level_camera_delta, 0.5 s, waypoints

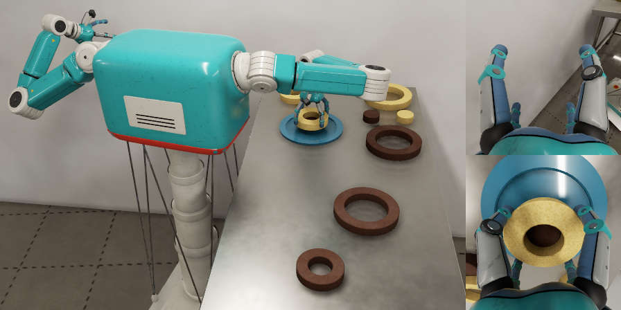R 221 911 1522, 0 100 0, -43 0 90, 113, tips 0 -63 124, 64 0 123, 0 63 124, -62 0 124. L -538 673 1779, 56 55 63, 83 -29 -48, 126, tips 0 73 123, 73 0 123, 0 -73 123, -73 0 123. Base. Camera 962, -4 57 82, 100 7 0

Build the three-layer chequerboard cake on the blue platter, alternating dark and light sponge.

R500513500500500500485t500514502i476499502m499476501r524499501 L500500500 B500500500
